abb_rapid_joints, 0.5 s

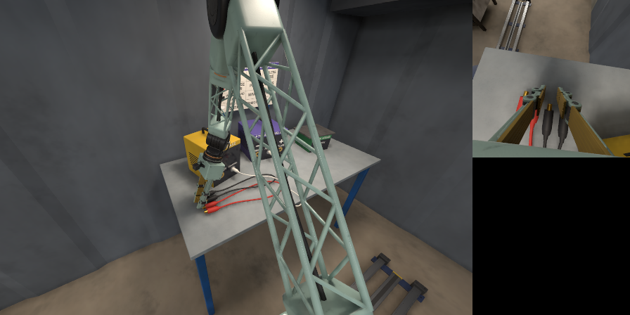R joints 8 36 119 39 35 -134, 680 29 31, -1 37 -93, 100 2 0, 33. Torso joints 28. Base. Camera 58 166 678, 74 -41 -54, -49 -87 0
MoveAbsJ [8.4,36.3,118.7,39.0,35.5,-133.5], vmax, fine, tool0;
g_MoveTo 32.7;
Set_torso [27.6];
Set_base [0.0,0.0,0.0];

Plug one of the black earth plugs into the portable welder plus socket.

MoveAbsJ [11.3,36.8,118.1,37.7,36.2,-135.1], vmax, fine, tool0;
